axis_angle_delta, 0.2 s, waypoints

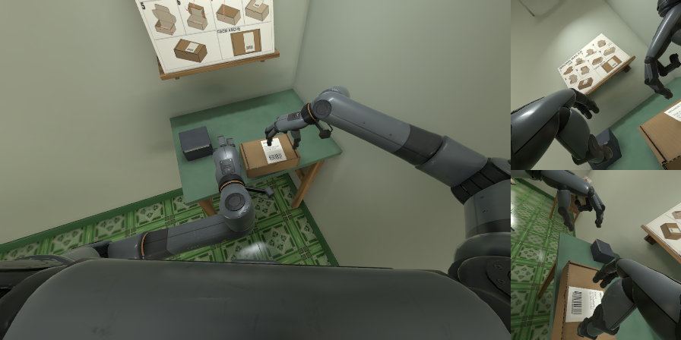R 547 -80 944, 1 5 -100, 20 98 5, 73, tips 17 0 123, 27 89 125, 6 90 124, -13 40 67. L 455 96 983, 63 21 -75, -70 -25 -67, 65, tips 17 -7 124, 27 -88 125, 6 -88 125, -13 -40 66. Base. Head 2 58. Camera 119 2 1446, 53 2 -85, 3 -100 0

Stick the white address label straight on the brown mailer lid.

right position: 1.3 -1.0 3.9; rotation: 0.31 0.01 -0.95 5.9; gripper: 7.1; thumb: -0.1 0.3 0.0; index: 0.0 0.1 0.0; middle: 0.0 0.0 0.0; ring: 0.0 0.0 0.0
left position: -2.0 1.5 1.0; rotation: 0.92 0.04 0.39 0.1; gripper: 7.0; thumb: 0.0 0.3 0.0; index: 0.0 -0.2 0.0; middle: 0.0 -0.2 0.0; ring: 0.0 0.0 -0.1
base: 0.0 0.0 0.0
head: -0.1 -0.1
